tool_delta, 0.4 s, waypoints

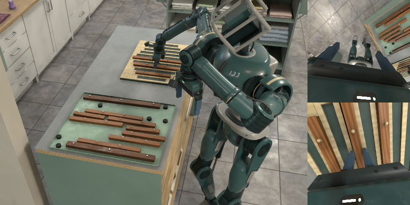R -4 1261 1934, -15 97 17, 24 -13 96, 25. L 116 850 1042, 0 100 0, -50 0 87, 110. Base. Camera 1297, -1 63 78, 100 1 0

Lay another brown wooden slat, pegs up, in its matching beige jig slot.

R496498504514501501475 L500501500500500500500 B500500500
